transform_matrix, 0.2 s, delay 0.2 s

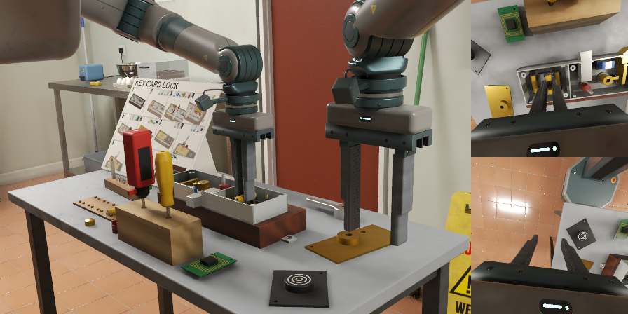R 376 -387 142, 0 1 -100, -1 100 1, 62. L 495 -1 81, 0 0 -100, 0 100 0, 13. Base. Camera -209 -780 417, 64 73 -24, 74 -67 -5
right matrix: -1.000 -0.008 0.003 0.376 -0.008 1.000 0.007 -0.387 -0.003 0.007 -1.000 0.142; gripper: 0.062
left matrix: -1.000 -0.001 -0.001 0.495 -0.001 1.000 0.004 -0.001 0.001 0.004 -1.000 0.081; gripper: 0.013
base: 0.000 0.000 0.000

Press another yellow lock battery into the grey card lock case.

right matrix: -1.000 -0.008 0.003 0.376 -0.008 1.000 0.006 -0.387 -0.003 0.006 -1.000 0.142
left matrix: -1.000 -0.001 0.003 0.494 -0.001 1.000 0.001 0.000 -0.003 0.001 -1.000 0.073; gripper: 0.007
